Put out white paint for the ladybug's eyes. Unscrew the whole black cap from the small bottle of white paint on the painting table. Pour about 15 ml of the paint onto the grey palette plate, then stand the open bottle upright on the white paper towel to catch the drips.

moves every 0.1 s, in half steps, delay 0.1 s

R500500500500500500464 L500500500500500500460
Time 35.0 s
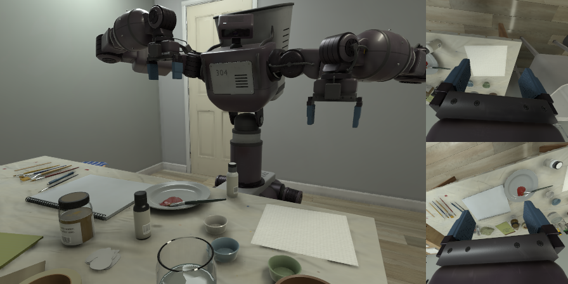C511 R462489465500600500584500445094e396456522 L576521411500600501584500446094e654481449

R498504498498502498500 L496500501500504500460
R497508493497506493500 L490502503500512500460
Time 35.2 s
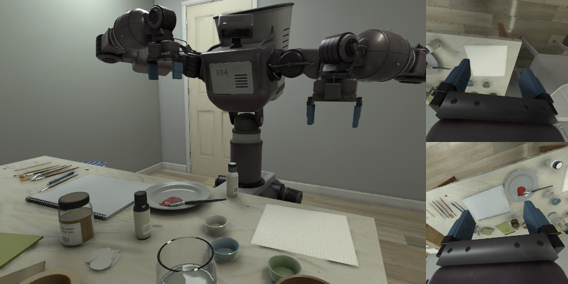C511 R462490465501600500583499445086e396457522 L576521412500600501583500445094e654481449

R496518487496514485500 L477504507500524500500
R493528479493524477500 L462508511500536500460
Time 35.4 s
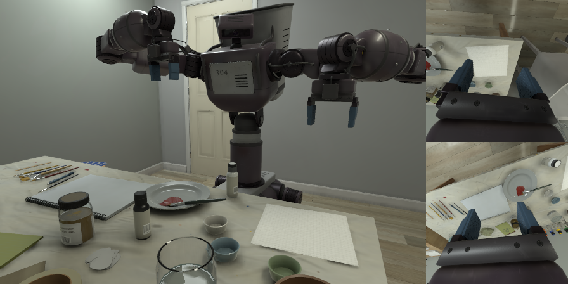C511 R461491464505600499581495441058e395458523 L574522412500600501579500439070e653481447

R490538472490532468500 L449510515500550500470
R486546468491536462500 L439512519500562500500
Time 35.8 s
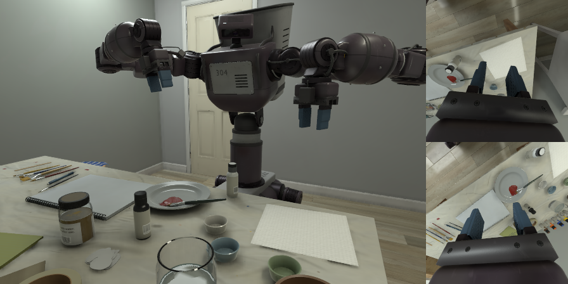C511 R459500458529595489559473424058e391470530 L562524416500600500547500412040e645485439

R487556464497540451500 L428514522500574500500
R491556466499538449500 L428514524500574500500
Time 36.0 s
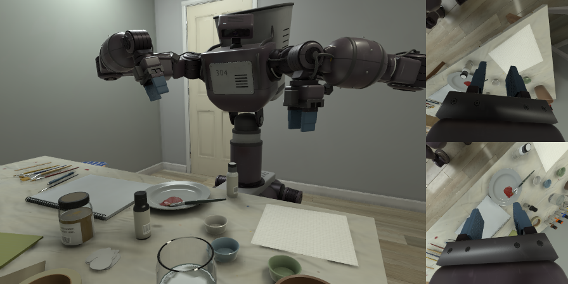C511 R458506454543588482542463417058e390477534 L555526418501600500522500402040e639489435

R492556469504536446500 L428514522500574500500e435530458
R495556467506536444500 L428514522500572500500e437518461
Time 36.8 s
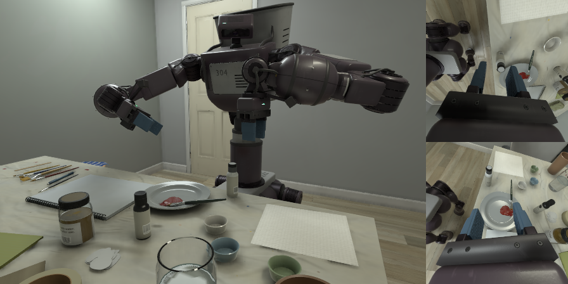C511 R456530442585539464473474407058e397513544 L525534427500600500425500434040e611502421

R506552487518512448500 L449538515500564500500
R507546491514510456500 L462538513500556500500
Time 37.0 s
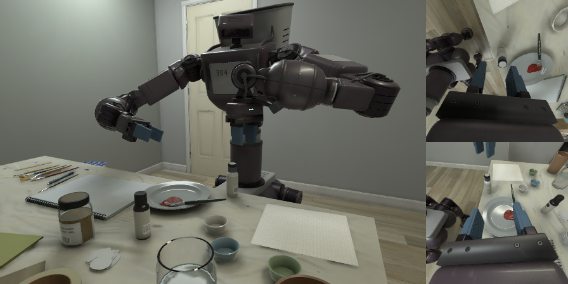C511 R457536441589525462465487407058e402522544 L520538429501600500412500453040e605504420

R507534497511506465500 L475532508500542502500
R506524499507504477500 L485524506500528502500
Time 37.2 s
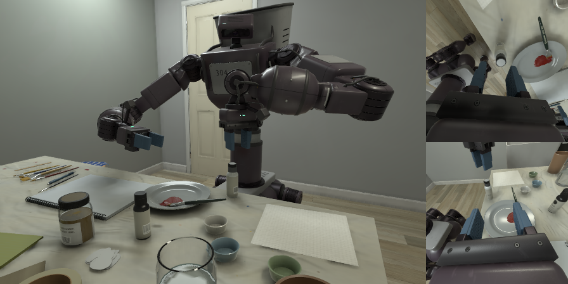C511 R457540441591515461461496408058e406527545 L517541430500600500405500468040e602506420

R504510499504502488500 L494514501500514500500
R502504500 L498506500
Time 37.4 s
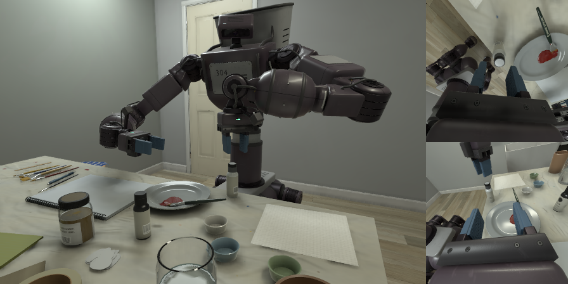C511 R458541440591511460460500408058e408530545 L516543430500600500403500474040e602506420

hold
hold
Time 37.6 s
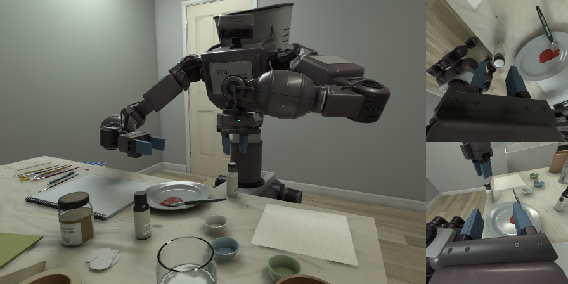C511 R458541441591510460460500408058e408530545 L516543430500600500403500475040e601506420

L498508502500502500500
L496516501500504500500
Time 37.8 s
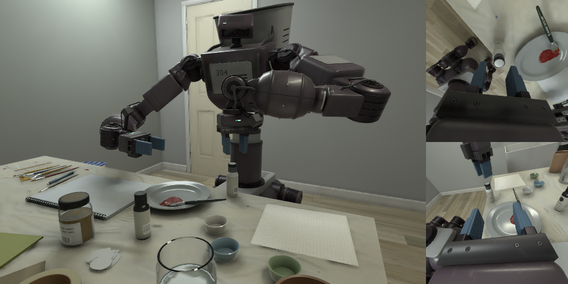C511 R458541441591511460460500408058e408530545 L516544430500600500403500475040e601507420

L493530503500504500500
L493538503500504500460
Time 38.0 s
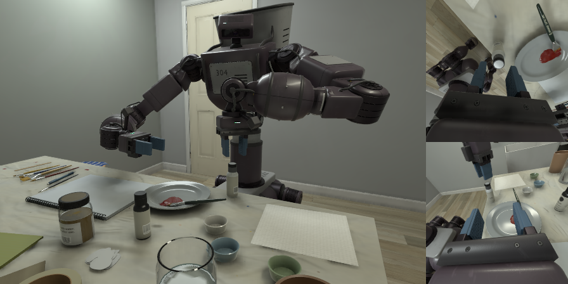C511 R458541441591511460460500408058e408530545 L515546430500600500403500477040e601508421

L495546503500506500500
L498544502500506500500
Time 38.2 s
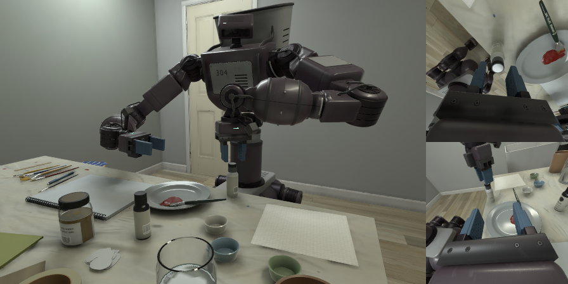C511 R458541441591511460460500408058e408530545 L514551431500600500402500479040e601510422

L498534500500506500500
L498522502
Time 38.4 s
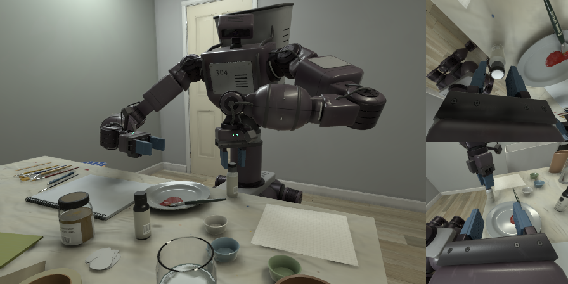C511 R458541441591511460460500408058e408530545 L514555431500600500402500481027e600511422

L500512500
hold
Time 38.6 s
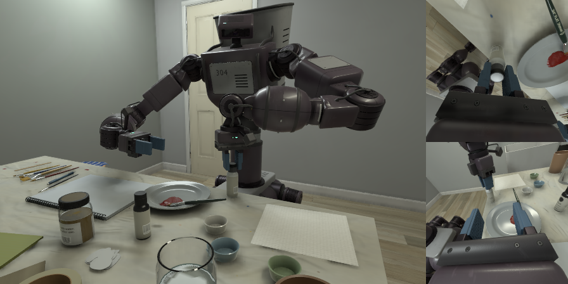C511 R458541441591511460460499408058e408529545 L514555431500600499402500481025e600511422

R500502498
hold
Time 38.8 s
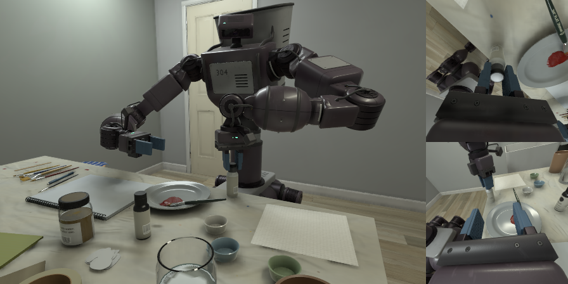C511 R458542441591511460460500408058e408530545 L514555431500600500402500481024e600511422

hold
hold
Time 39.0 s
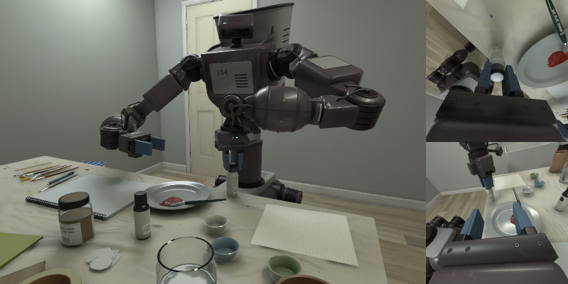C511 R458542441591511460460500408058e408530545 L514555431500600500402500481024e600512422

L500498500
L500482500500502500500
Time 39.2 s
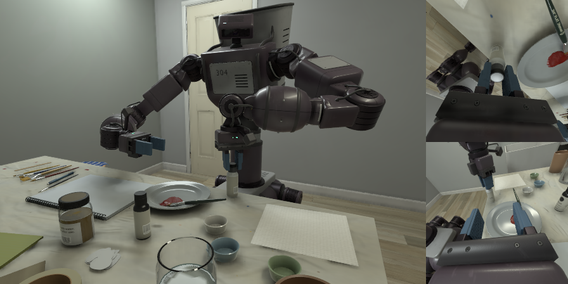C511 R458542441591511460460500408058e408530545 L514555431500600500402500481024e600512422

L498454502500514500500
L492428503500528500500
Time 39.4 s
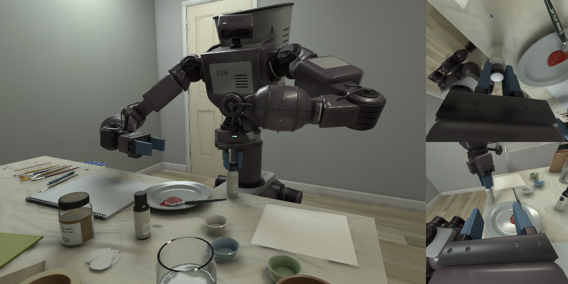C511 R458542440591511460460500408058e407530545 L514551431500600500401500485024e600510421

L477418503500550500500
L463422503502568500500
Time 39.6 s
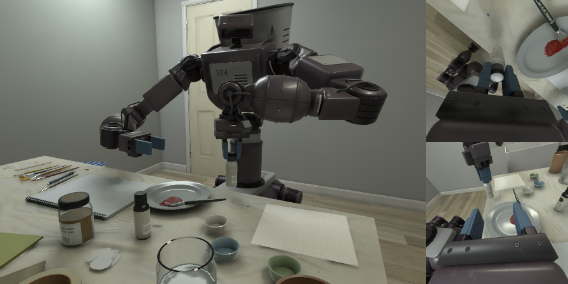C511 R458541441591511460460499408058e408529545 L512543431500600500400500501024e598505419

L439442505502580500500
L420466509500584500500
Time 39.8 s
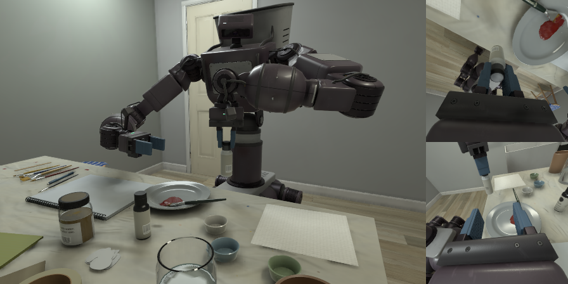C511 R458541440591511460460499408058e408529545 L507536431500600500404500529024e591501416

L409484511500588500500
L408490511500588500500
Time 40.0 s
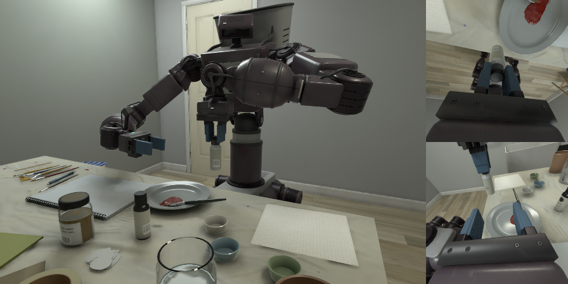C511 R458542440591511460460500408058e408530545 L497534433500600500418500558024e581500415

R500500500 L408490509500588500500
L408488509500586500500
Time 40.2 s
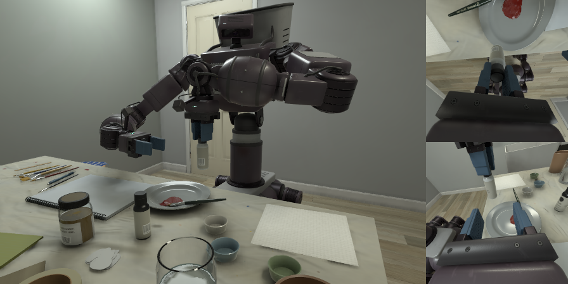C511 R458541440591511460460500408058e408530545 L488533434500600500440500580024e571498414

L412488510500584500500
L422488509500578502500
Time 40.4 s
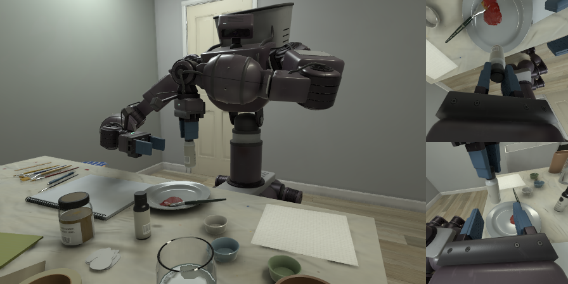C511 R458541440591511460460500408058e408530545 L478532434501600500467500594024e562496415

L443490506500560502500
L463492503500540502500
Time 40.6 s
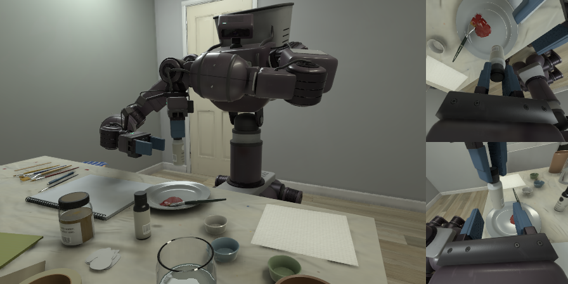C511 R458541440591511460460500408058e408530545 L472531435500600500490500599024e556494415

L484498502500522500500
hold
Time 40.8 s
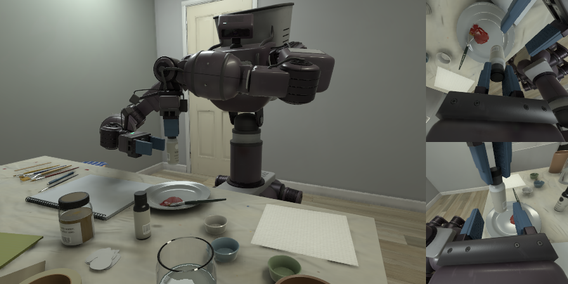C511 R458541440591511460460500408058e408530545 L469531435500600500499500600024e554493416

L500500502
hold
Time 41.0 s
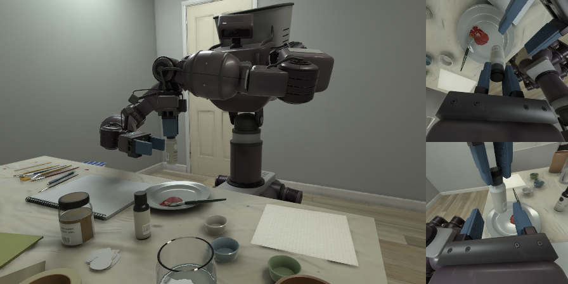C511 R458541440591511460460500408058e408530545 L469531435500600500500500600024e553493416

R500500500500500498497
R505500497
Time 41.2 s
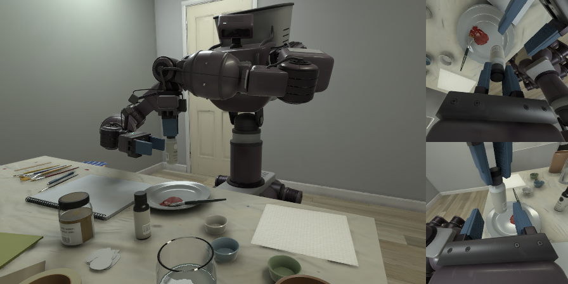C511 R458541440591510460460500408058e408530545 L469531436500600500500500600024e553493416

R511502492
R522502485
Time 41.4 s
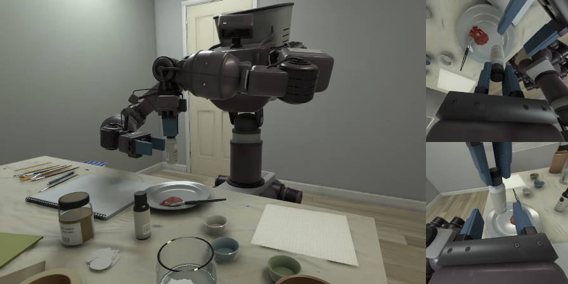C511 R459542440591510460460500408055e408530544 L469531436500600500499500600024e553493416

R529502480
R536500477
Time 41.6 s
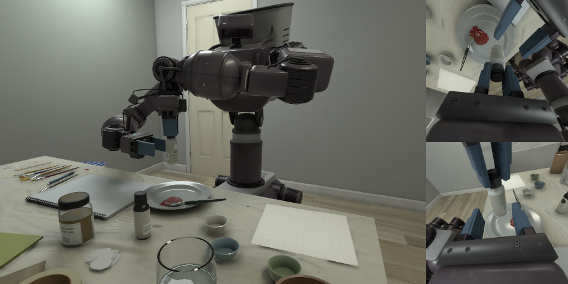C511 R462542438591510461460500408055e410531542 L469531436500600500499500600024e553493416

R540498477
R539498481
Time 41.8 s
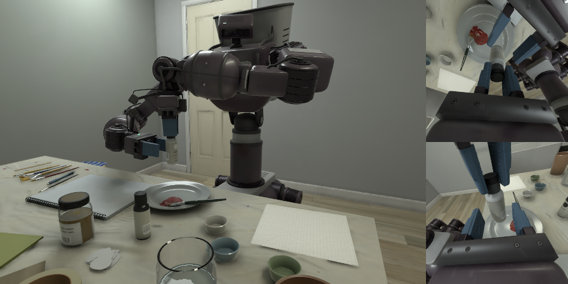C511 R466542435591510460460500408055e411531540 L469531436500600500499500600024e553493416

R536496485500500500491
R528496488
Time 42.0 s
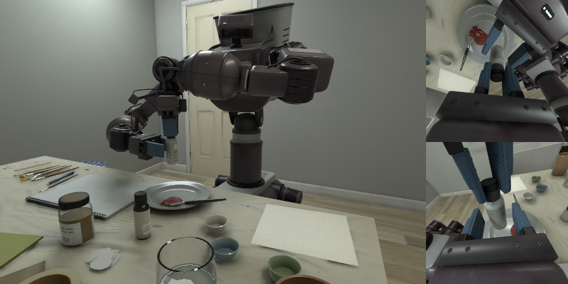C511 R470541434591510461460500408055e413531538 L469531436500600500499500600024e553493416

R517498492
R508500497
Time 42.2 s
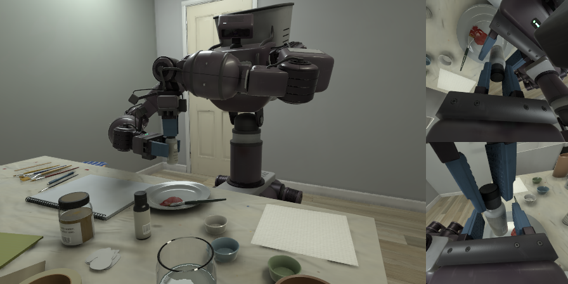C511 R472541433591510461460500408048e413531536 L469531436500600500499500600024e553493416

R502500498500500500491
R500500500
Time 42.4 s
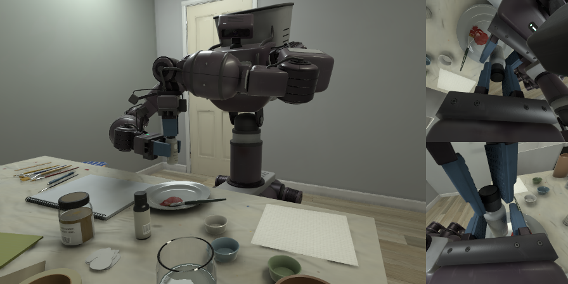C511 R472541433591510460460500408039e413532536 L469531436500600500499500600024e553493416

R500500500500500500491
hold
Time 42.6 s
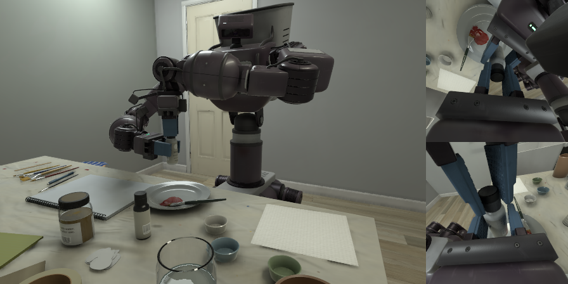C511 R473541433591510461460500408034e413532536 L469531435500600500499500600024e553493416

R500500500500500500491
L500500500
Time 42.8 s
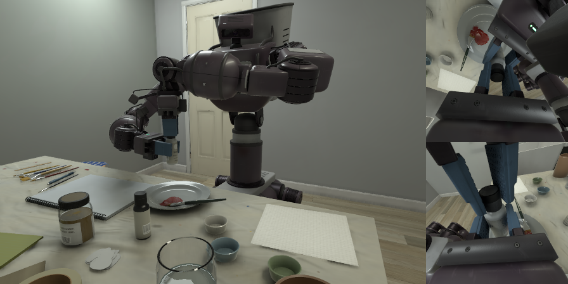C511 R472541433591510461460500408033e413532536 L469531435500600500499500600024e553493416

hold
hold
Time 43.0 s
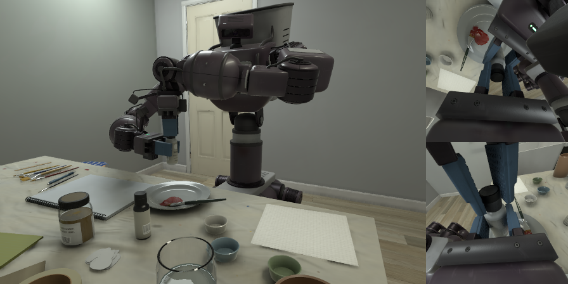C511 R472541433591510461460500408033e413532536 L469531435500600500499500600024e553493416

R500500500500502500500 L500500500500490500500
R500500500500504500500 L500500500500478500500
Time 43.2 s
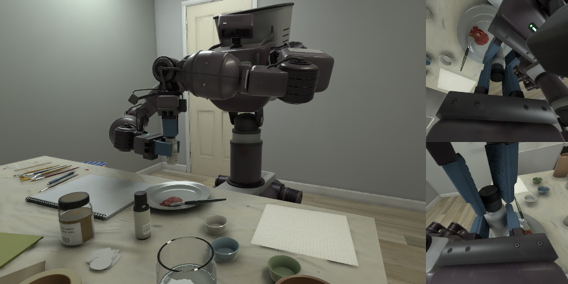C511 R472541433591510460460500408033e413532536 L469531435500600500497500600024e553493416

R498500500500508500500e493496509 L500500500500458500500
R498500498500512500500 L500500500500438500500
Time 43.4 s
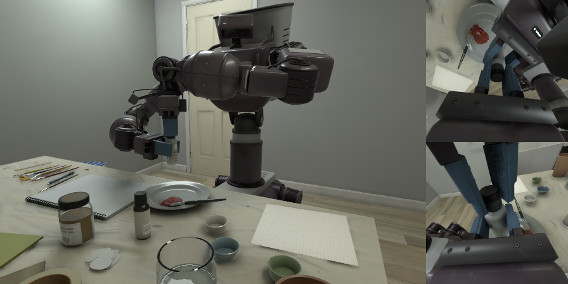C511 R472541433590510459458501409033e413531537 L469531435500600500484500599024e553494416

R498500498500516502500 L500500500500420500500
R498500498500518500500 L500500500500408500500
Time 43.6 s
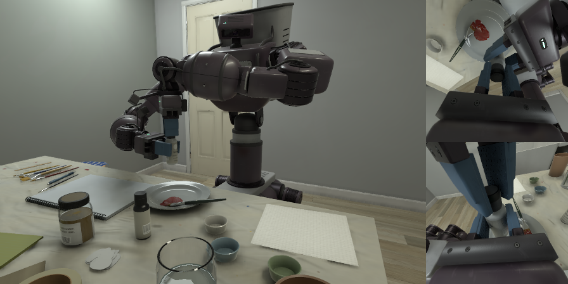C511 R472541432588511454453500411033e412531539 L469531435500600500458500591024e553495417

R498500498500520500500 L500498500500402500500e500508502
R498500498498520500500 L500498500500400500500e500496498
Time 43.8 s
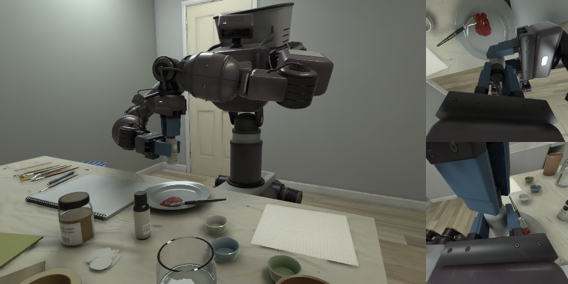C511 R472541432585511448447501415033e411532541 L469531435500600500429500571024e553497417

R498500500498518500500 L500498500500400500500
R500500500500518500500 L502500500500398500500
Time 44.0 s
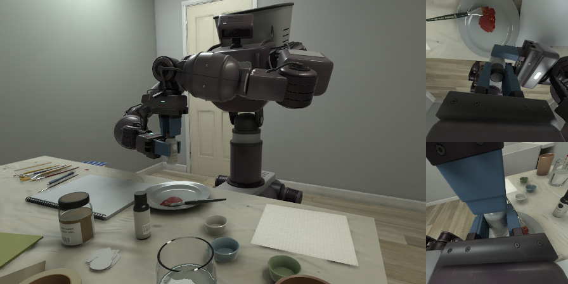C511 R472541432581511442442500419033e411532542 L469530435500600500409500541024e553496417

R498500500500518500500 L502500500502398502500e503494496
R498500498498520500500 L500498500500398502500
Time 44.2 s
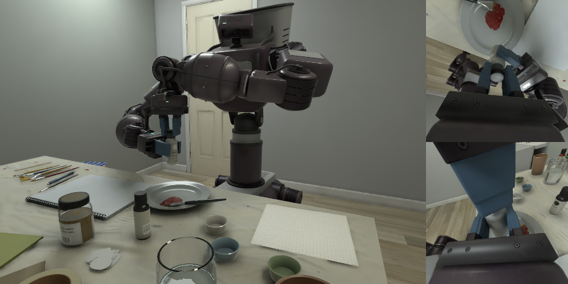C511 R472541432577511437436501423033e410532544 L469531435500600500400500506024e553497417

R498498498498520500500 L500498500500398500500
R498500500498518500500 L500500502502398500500e500506502
